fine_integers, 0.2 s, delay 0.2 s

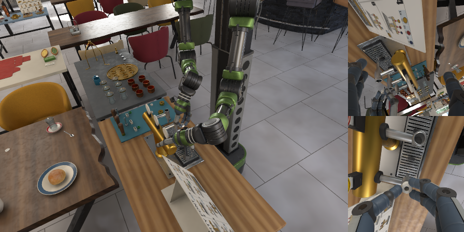R 446 218 243, 5 -2 -100, -98 -21 -4, 11, tips 0 -15 145, 12 13 147, -12 12 146. L 584 360 293, 7 -54 -84, 83 -44 35, 126, tips 0 75 146, 12 -74 147, -12 -74 147. Base. Camera 893 893 1003, -39 -65 -66, -82 57 -8
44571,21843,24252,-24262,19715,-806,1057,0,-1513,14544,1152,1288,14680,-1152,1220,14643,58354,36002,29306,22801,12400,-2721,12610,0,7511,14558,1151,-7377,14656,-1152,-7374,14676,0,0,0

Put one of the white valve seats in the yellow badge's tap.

44695,24059,21690,-24334,19487,-750,0,0,-1150,14423,1151,919,14569,-1151,989,14573,58354,35984,29305,22800,12398,-2724,12610,0,7529,14507,1152,-7384,14650,-1151,-7445,14675,-14,5,1
